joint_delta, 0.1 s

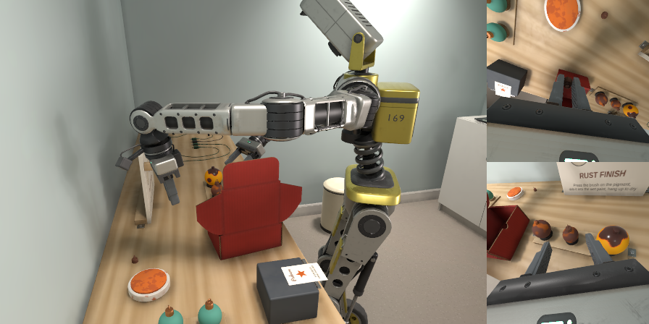R joints 37 32 -61 111 -144 43 14, 460 26 122, 50 68 -53, 81 -59 0, 64. L joints 100 61 -104 60 -76 96 39, 469 479 213, -12 -13 -98, 66 -75 1, 16. Torso joints 468. Base. Camera 98 1122 585, 26 -89 -36, -96 -28 -1

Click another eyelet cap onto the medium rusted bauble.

L510439510468493524442484 B500500500
